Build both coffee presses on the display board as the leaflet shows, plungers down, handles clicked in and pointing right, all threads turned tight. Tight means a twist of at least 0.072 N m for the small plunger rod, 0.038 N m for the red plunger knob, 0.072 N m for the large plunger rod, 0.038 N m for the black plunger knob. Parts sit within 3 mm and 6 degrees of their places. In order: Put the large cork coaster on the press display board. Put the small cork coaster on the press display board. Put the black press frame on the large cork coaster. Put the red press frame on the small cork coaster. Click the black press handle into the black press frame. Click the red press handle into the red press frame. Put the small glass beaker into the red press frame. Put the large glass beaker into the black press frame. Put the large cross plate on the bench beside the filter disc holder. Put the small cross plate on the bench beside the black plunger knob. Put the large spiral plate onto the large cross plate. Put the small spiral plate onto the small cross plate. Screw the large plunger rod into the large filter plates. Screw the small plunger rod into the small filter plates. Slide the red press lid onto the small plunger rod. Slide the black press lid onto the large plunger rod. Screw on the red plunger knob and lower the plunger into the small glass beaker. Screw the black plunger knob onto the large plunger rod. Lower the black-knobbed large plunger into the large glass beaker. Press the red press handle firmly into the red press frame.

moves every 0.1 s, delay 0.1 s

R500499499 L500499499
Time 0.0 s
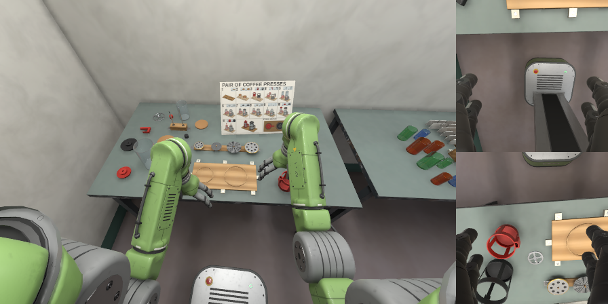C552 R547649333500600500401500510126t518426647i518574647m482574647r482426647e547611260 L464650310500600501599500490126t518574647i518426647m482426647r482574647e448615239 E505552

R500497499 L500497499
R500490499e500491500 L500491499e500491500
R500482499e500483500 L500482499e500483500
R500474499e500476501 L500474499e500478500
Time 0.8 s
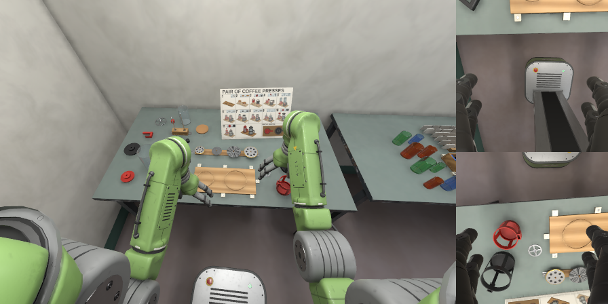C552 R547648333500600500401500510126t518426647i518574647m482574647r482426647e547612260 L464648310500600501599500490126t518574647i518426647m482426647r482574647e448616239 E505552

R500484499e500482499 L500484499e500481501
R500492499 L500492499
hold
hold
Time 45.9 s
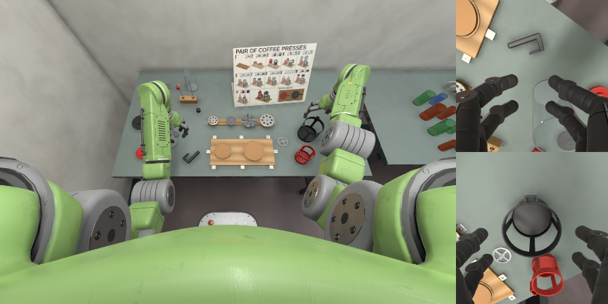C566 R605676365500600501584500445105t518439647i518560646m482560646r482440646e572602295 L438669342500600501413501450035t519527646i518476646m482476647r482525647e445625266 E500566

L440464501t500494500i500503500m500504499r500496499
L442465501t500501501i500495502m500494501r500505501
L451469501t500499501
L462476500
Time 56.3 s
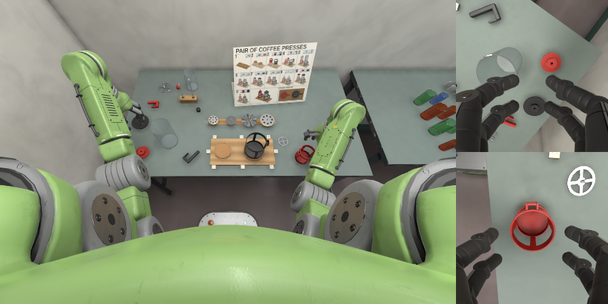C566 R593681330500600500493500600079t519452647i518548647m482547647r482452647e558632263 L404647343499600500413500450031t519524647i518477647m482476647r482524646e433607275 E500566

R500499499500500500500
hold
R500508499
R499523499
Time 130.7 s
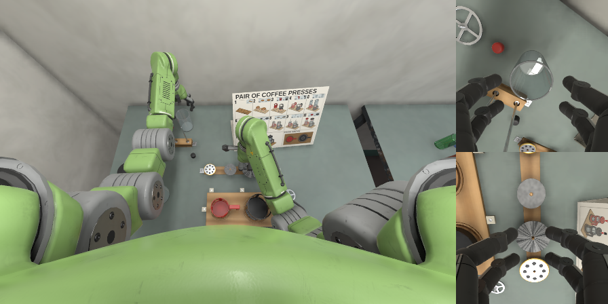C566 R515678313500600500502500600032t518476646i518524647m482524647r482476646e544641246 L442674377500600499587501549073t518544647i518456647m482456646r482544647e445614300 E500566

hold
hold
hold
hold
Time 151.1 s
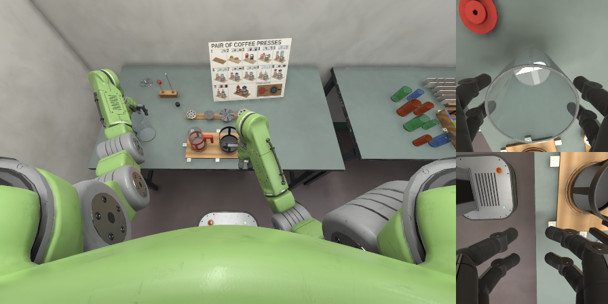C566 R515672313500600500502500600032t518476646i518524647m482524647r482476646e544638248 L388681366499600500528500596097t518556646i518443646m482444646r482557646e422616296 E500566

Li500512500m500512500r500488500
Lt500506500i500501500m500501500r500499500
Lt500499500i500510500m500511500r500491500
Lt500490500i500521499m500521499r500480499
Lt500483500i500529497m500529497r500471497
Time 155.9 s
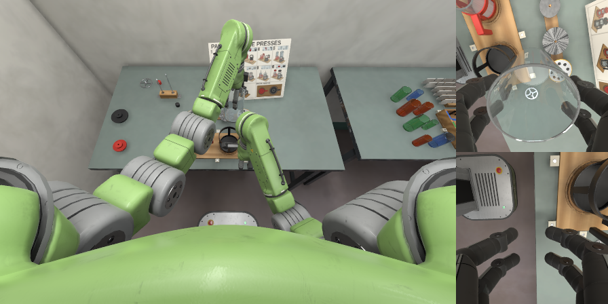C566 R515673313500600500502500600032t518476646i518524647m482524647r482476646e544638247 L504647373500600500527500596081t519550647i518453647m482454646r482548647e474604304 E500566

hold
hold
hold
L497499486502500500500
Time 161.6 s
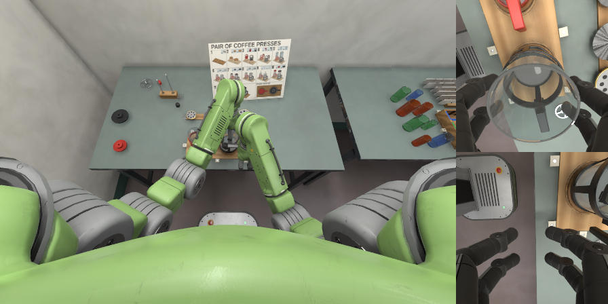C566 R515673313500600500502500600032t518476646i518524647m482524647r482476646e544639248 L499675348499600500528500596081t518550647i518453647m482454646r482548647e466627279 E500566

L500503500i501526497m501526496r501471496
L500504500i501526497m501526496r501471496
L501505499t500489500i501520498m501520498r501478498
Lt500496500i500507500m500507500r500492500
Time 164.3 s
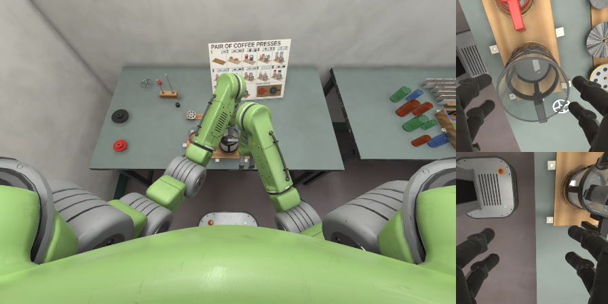C566 R515662314500600500502500600090t518447647i518553647m482552647r482447647e544628248 L499668348499600501528499596094t519554647i518445647m482445647r482556647e466625280 E500566

R500499499 L500484499i500512500m500512500r500488500
L500493499t500495500i500512500m500512500r500488500
Lt500497500i500512500m500512500r500488500
L500499499500500499500t500496500i500512500m500512500r500488500
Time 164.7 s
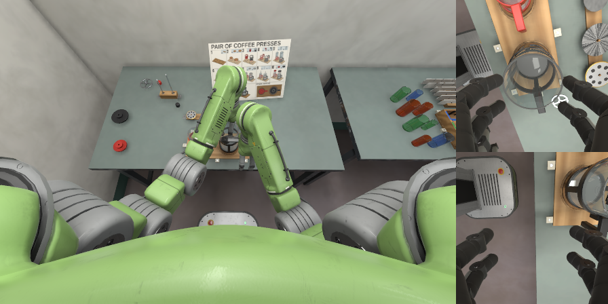C566 R515662313500600500502500600091t518446647i518554647m482553647r482446646e544628248 L500662348499600501528500596069t519544647i518459647m482460647r482541647e467621281 E500566

Lt500494500i500512500m500512500r500488500
L499500499t500490500i500512500m500512500r500488500
Lt500488500i500512500m500512500r500488500
Lt500488500i500505500m500505500r500495500
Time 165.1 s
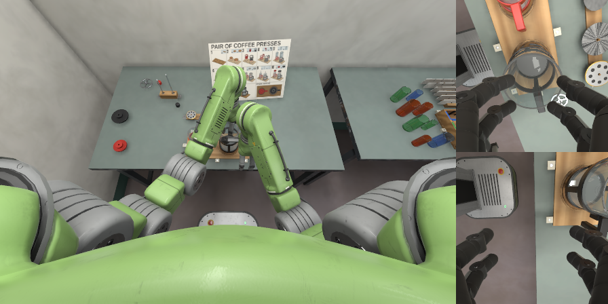C566 R515662313500600500502500600091t518446647i518554647m482553647r482446646e544628248 L500662348500600501528499596045t519535647i518474647m482474647r482526647e467622281 E500566

Lt500488500i500505500m500505500r500495500
Lt500498499i500504499m500504499r500496499
Lt500494498i500514496m500514496r500486496
Lt500495500i500502500m500501500r500499500
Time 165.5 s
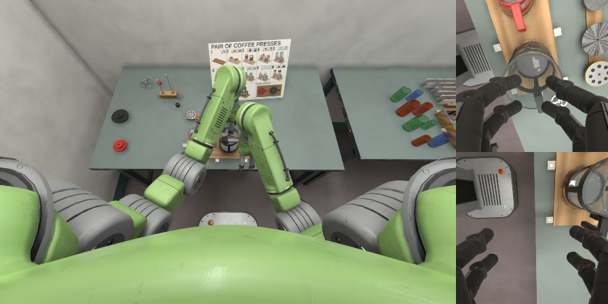C566 R515662313500600500502500600091t518446647i518554647m482553647r482446646e544628248 L499662348500600501528499596028t519524646i518480646m482481646r482519646e467622281 E500566

Lt500494499i500505499m500505499r500495499
Lt500501501i500495502m500495502r500505502
Lt500500501
hold
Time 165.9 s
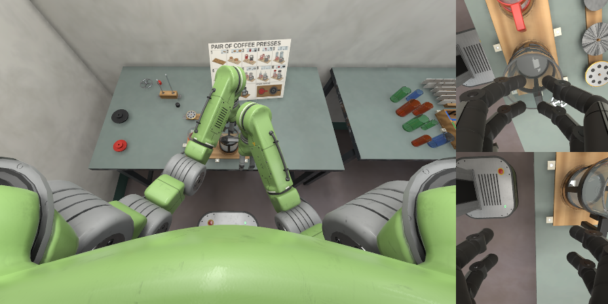C566 R515662313500600500502500600091t518446647i518554647m482553647r482446646e544628248 L500662348500600500528499596020t519520646i518484646m482484646r482516646e467622281 E500566

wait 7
R499500499
hold
R499500499
hold
hold
hold
B504503500
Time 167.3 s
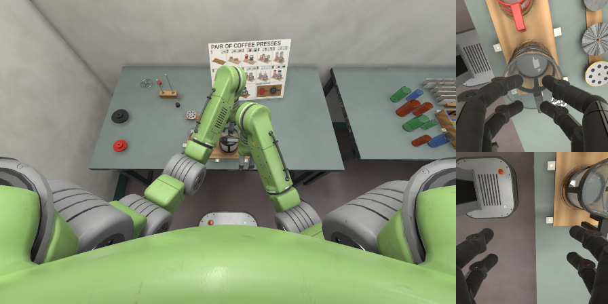C566 R514662313500600500502500600091t518446647i518554647m482553647r482446646e544628248 L500662348500600501528499596022t519519647i518481647m482482647r482519647e467622281 E500566

B511508500
B519515499
B527521499
B535527498
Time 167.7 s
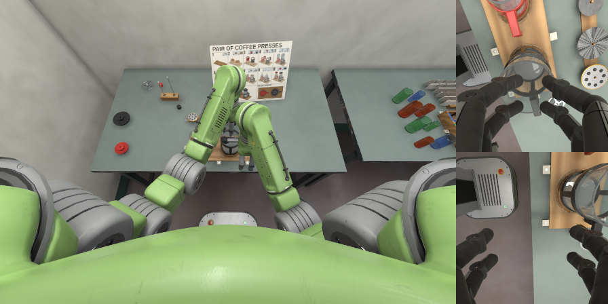C566 R514662315500600500502500600091t518446647i518554647m482553647r482446646e543628249 L499662349500600501528499596022t519519647i518481647m482482647r482519647e466622282 E500566

B542532498
B547536498
B550539498
B554542498
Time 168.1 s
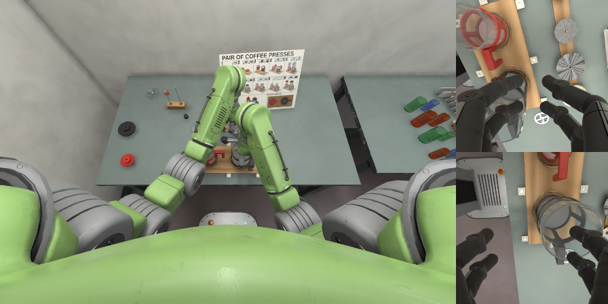C566 R514662314500600500502500600091t518446647i518554647m482553647r482446646e545628246 L499662348500600501528499596022t519519647i518481647m482482647r482519647e469622279 E500566

B556544498
B557544498
B558545497
B557544497
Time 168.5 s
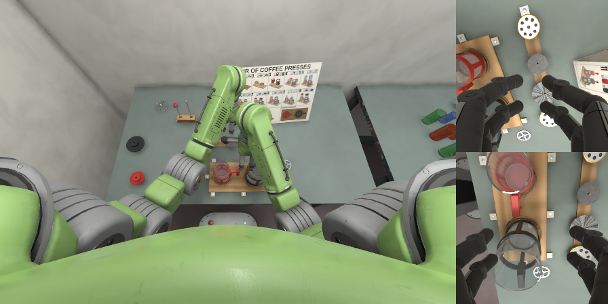C566 R514662314500600500502500600091t518446647i518554647m482553647r482446646e546628245 L500662348500600501528499596022t519519647i518481647m482482647r482519647e469622278 E500566

B554542498
B550538498
B545535498
B539530498
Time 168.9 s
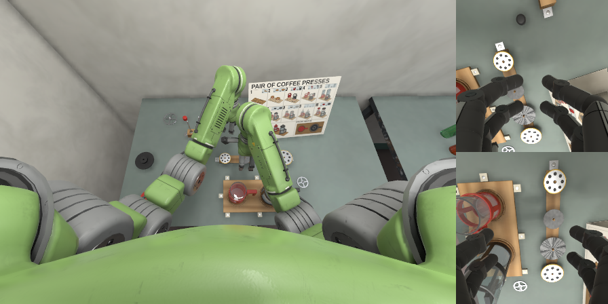C567 R515663313500600500502500600091t518446647i518554647m482553647r482446646e546628244 L500662347500600500528500596022t519519647i518481647m482482647r482519647e469622278 E500566

B532525499
B526520499
B518514499
B510508499
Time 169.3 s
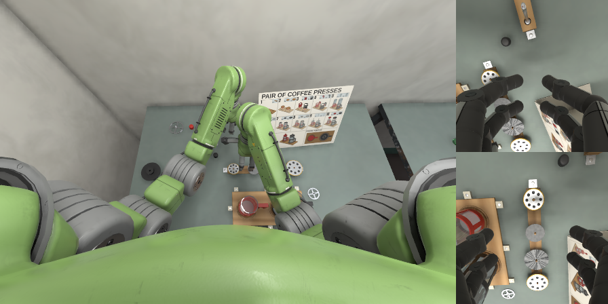C567 R515662313500600500502500600091t518446647i518554647m482553647r482446646e545628245 L500662347500600500528500596022t519519647i518481647m482482647r482519647e468622279 E500566

hold
hold
hold
hold
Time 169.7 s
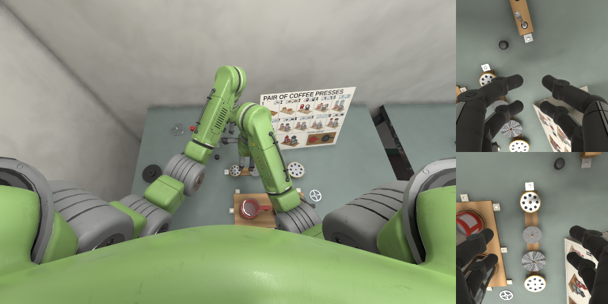C566 R515662313500600500502500600091t518446647i518554647m482553647r482446646e544628247 L500662348500600501528499596022t519519647i518481647m482482647r482519647e467622281 E500566

hold
hold
hold
hold
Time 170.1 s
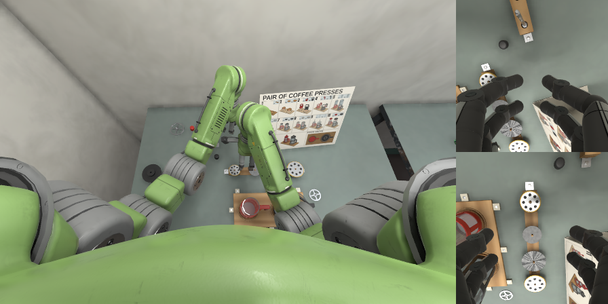C566 R514663314500600500502500600091t518446647i518554647m482553647r482446646e544628248 L500662348500600500528500596022t519519647i518481647m482482647r482519647e467622281 E500566

hold
hold
L485500504500502500500
L467501511500503500500
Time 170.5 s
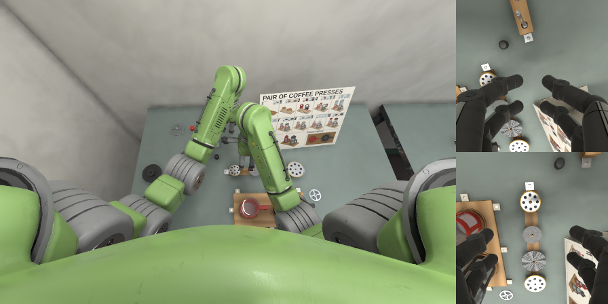C566 R514662313500600500502500600091t518446647i518554647m482553647r482446646e544628248 L499662348500600501528499596022t519519647i518481647m482482647r482519647e467622281 E500566

L450502516500504500500
L442503519500506500500
L439509520500506500500
L440516519500506500500
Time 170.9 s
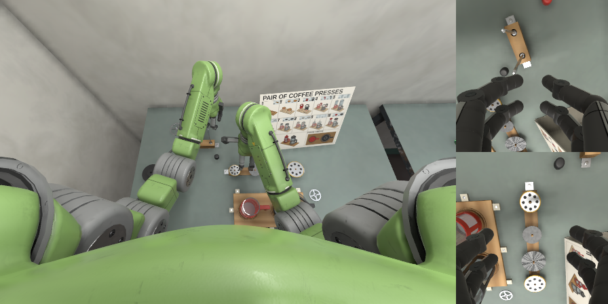C566 R515662313500600500502500600091t518446647i518554647m482553647r482446646e544628248 L479664355501600500535500594022t519519647i518481647m482482647r482519647e460621283 E500566

L444526517500505501500
L448533516501505501500
L451538516501505501500
L452540516501505501500
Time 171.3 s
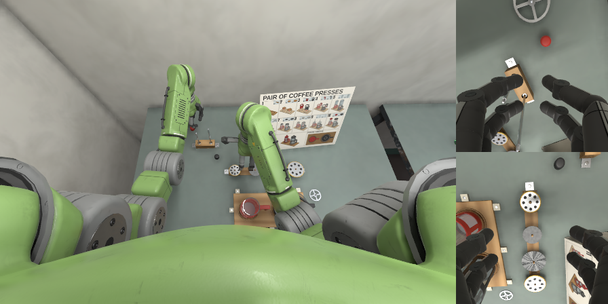C566 R515662313500600500502500600091t518446647i518554647m482553647r482446646e544628248 L456675363501600499541500591022t519519647i518481647m482482647r482519647e452623287 E500566

L453541515501505500500
L454540515501504500500
L461533513501504501500
L470524509501503501500
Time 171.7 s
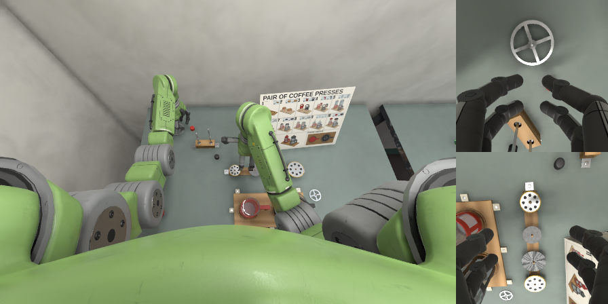C566 R515662313500600500502500600091t518446647i518554647m482553647r482446646e544628248 L437692370501600499547501588022t519519647i518481647m482482647r482519647e444623292 E500566

L484513504
L495504501
hold
hold
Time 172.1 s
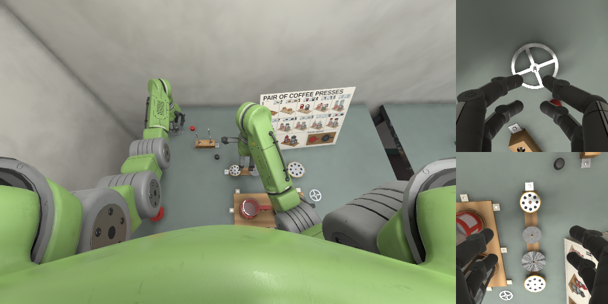C566 R515662313500600500502500600091t518446647i518554647m482553647r482446646e544628247 L431697372500600499549500587022t519519647i518481647m482482647r482519647e441621296 E500566

hold
hold
L501499500
hold
L501499499
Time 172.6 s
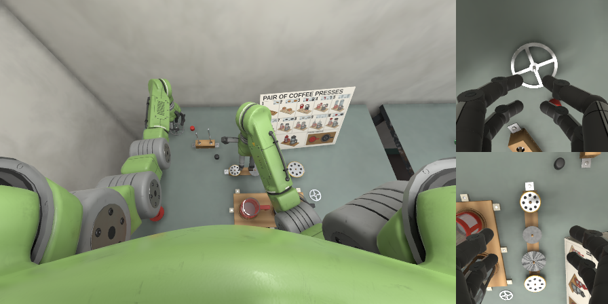C566 R515662313500600500502500600091t518446647i518554647m482553647r482446646e544628248 L431697372500600500549500587022t519519647i518481647m482482647r482519647e441621296 E500566

hold
L501499499
L501501499
L501514500
L500526501
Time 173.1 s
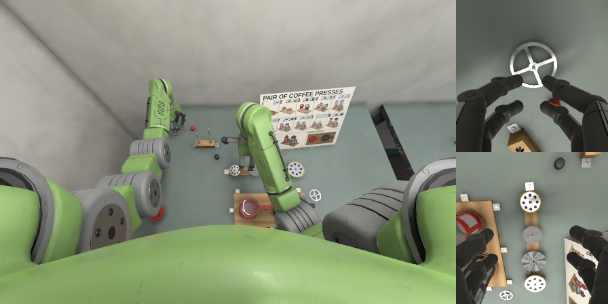C566 R515662313500600500502500600091t518446647i518554647m482553647r482446646e544628248 L431698372500600500549500587022t519519647i518481647m482482647r482519647e441621296 E500566

L500527501501500500500
L500520500
L500511498
hold
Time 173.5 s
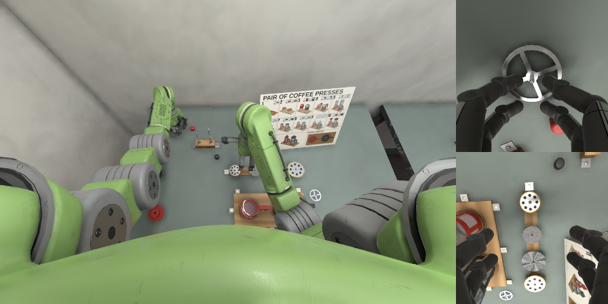C566 R515662313500600500502500600091t518446647i518554647m482553647r482446646e544628247 L431708372500600500549500587022t519519647i518481647m482482647r482519647e441620299 E500566

hold
hold
hold
hold
L500499500
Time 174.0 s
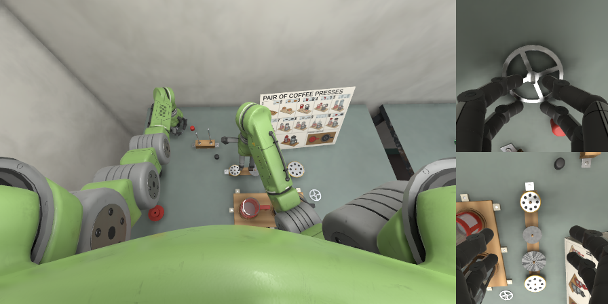C566 R515662313500600500502500600091t518446647i518554647m482553647r482446646e544628248 L431708372500600500549500587022t519519647i518481647m482482647r482519647e441620300 E500566

Lt500497500i500503500m500503500r500497500
Lt500494500i500505500m500505500r500495500
Li500505500m500505500r500495500
Lt500494500i500505500m500505500r500495500
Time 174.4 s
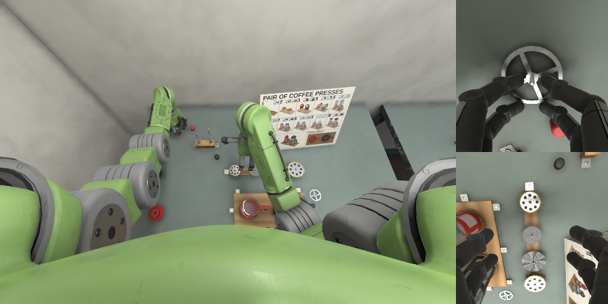C566 R515662313500600500502500600091t518446647i518554647m482553647r482446646e544628247 L431708373500600500549500587017t519516647i518484647m482484647r482516647e441620300 E500566

Lt500494500i500505500m500505500r500495500
Lt500494500i500505500m500505500r500495500
Lt500494500i500505500m500505500r500495500
Lt500499500i500501500m500505500r500495500
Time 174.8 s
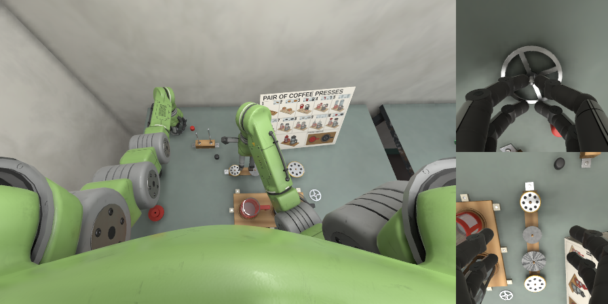C566 R515662313500600500502500600091t518446647i518554647m482553647r482446646e544628248 L431708373500600500549500587004t519509647i518489647m482490647r482511647e441620300 E500566

Lt500500499m500505500r500495500
Lt500495498i500507497m500504498r500496498
Lt500491496i500512495m500509495r500491495
Lt500490496i500514494m500510494r500490494
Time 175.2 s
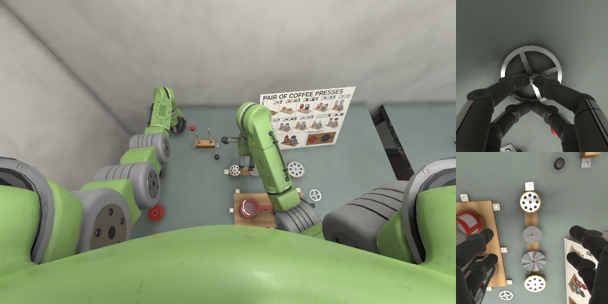C566 R515662313500600500502500600091t518446647i518554647m482553647r482446646e544628248 L431708373500600500549500587003t519508647i518489647m482493647r482507647e441620300 E500566

Lm500510495r500490495
Lt500491496
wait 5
L500498498
hold
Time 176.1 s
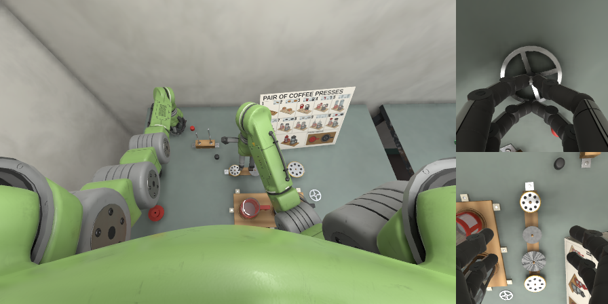C566 R515662313500600500502500600091t518446647i518554647m482553647r482446646e544628248 L431708373500600500549500587001t519507647i518490647m482494646r482506646e441620300 E500566

hold
hold
L500493499
L500485499
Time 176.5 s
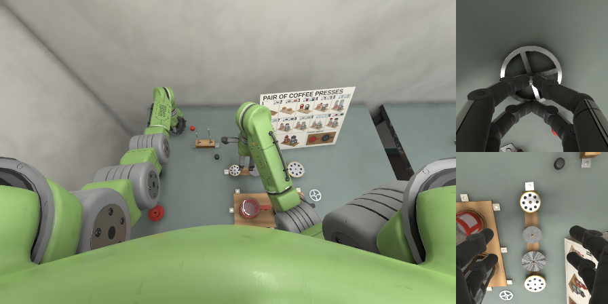C566 R515662313500600500502500600091t518446647i518554647m482553647r482446646e544628248 L431708372500600500549500587001t519507647i518490647m482494646r482506646e441620299 E500566

L500474499
L501466499
L501457499
L501453499
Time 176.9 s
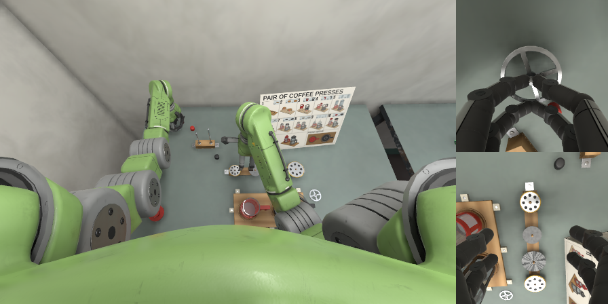C566 R515662313500600500502500600091t518446647i518554647m482553647r482446646e544628247 L431697372500600501549499587001t519507647i518490647m482494646r482506646e441621296 E500566

L501451499
L500451499
L500451499
L500451500
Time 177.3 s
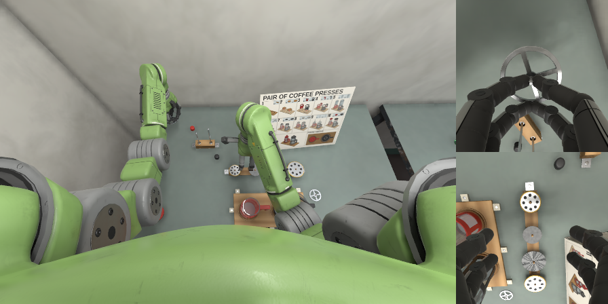C566 R515662313500600500502500600091t518446647i518554647m482553647r482446646e544628248 L431677372500600501549499587001t519507647i518490647m482494646r482506646e441620295 E500566

L501457499
L501465499
L501480499
hold
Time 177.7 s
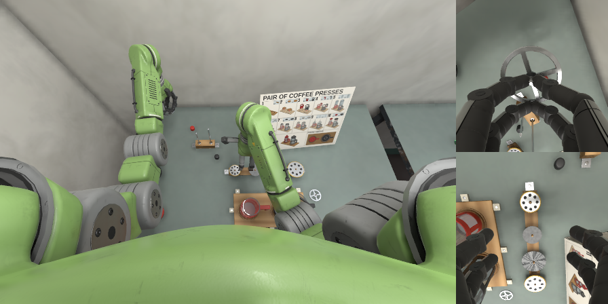C566 R515662313500600500502500600091t518446647i518554647m482553647r482446646e544628248 L431661372500600501549499587001t519507647i518490647m482494646r482506646e441614296 E500566

hold
hold
hold
hold
B499496500
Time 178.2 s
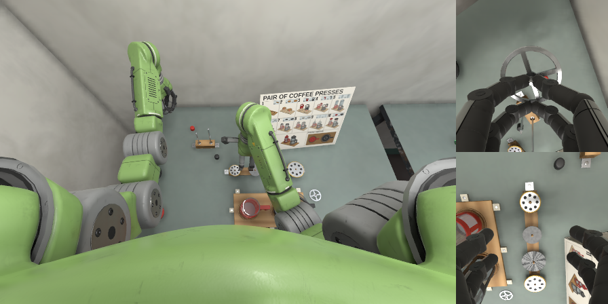C566 R515662313500600500502500600091t518446647i518554647m482553647r482446646e544628248 L431661372500600500549500587001t519507647i518490647m482494646r482506646e441613297 E500566

B497489500
B494480501
B491472501
B489463501
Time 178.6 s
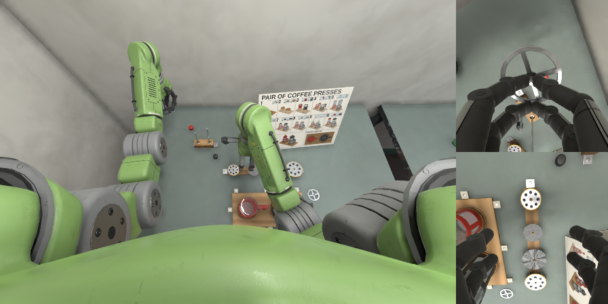C567 R516662313501600500502500600091t518446647i518554647m482553647r482446646e546628247 L432661372501600500549500587001t519507647i518490647m482494646r482506646e443613296 E500566

B487456501
B485450501
B483445501
B482440502
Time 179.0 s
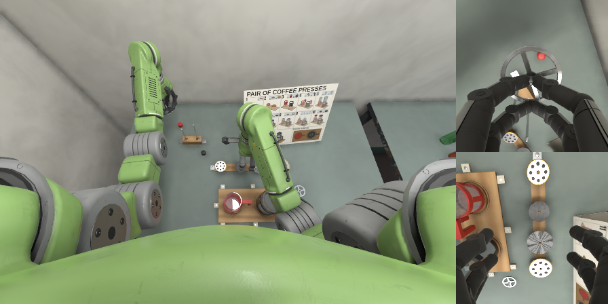C566 R515662313500600500502500600091t518446647i518554647m482553647r482446646e545628247 L432661372500600500549500587001t519507647i518490647m482494646r482506646e442613297 E500566

B481436502
B480433502
B479431502
B479430502
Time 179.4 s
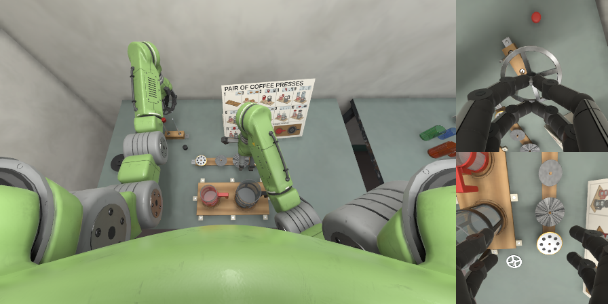C566 R515662313500600500502500600091t518446647i518554647m482553647r482446646e545628247 L432661372500600500549500587001t519507647i518490647m482494646r482506646e442613297 E500566

B479430502
L500499499 B479431502
B480434502
B481437501
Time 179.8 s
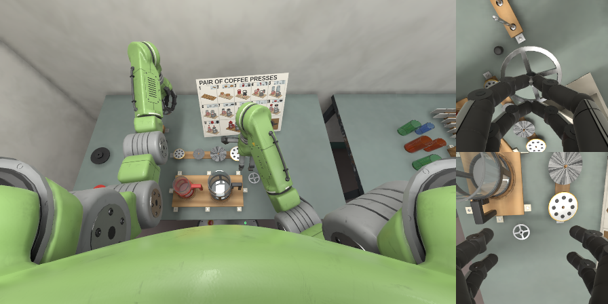C566 R514662313500600500502500600091t518446647i518554647m482553647r482446646e543628248 L431661373500600500549500587001t519507647i518490647m482494646r482506646e440613297 E500566

B482442501
B484446502
B486453502
B488460501
